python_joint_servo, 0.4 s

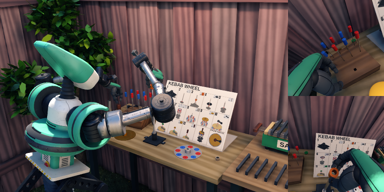R joints 116 42 -72 107 -107 88 -94, 553 -65 341, 10 36 -93, 97 -26 1, 20, tips 15 28 124, 23 63 125, 6 63 125, -10 42 56, -22 42 51. L joints 108 71 -87 120 65 -72 71, 542 241 175, 4 -17 -98, -97 -26 1, 13, tips 15 -27 124, 15 -67 125, 7 -43 74, -10 -40 66, -21 -39 60. Torso joints 169. Base. Camera -529 -1230 888, 61 70 -36, 74 -67 -5
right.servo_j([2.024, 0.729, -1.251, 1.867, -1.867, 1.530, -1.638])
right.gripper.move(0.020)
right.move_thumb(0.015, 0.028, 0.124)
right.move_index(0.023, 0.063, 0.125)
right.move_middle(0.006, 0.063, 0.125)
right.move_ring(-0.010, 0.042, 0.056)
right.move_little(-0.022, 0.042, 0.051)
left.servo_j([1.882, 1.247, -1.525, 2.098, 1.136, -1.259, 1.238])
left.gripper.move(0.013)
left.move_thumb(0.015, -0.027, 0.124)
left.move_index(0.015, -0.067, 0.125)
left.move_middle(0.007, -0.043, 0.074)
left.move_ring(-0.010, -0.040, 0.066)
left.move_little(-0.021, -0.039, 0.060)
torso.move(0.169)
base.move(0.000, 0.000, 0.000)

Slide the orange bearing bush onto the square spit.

right.servo_j([2.025, 0.715, -1.266, 1.863, -1.882, 1.541, -1.642])
right.gripper.move(0.005)
right.move_thumb(0.016, 0.039, 0.121)
right.move_index(0.023, 0.058, 0.124)
right.move_middle(0.006, 0.057, 0.123)
right.move_ring(-0.011, 0.042, 0.056)
left.servo_j([1.881, 1.248, -1.525, 2.098, 1.136, -1.258, 1.237])
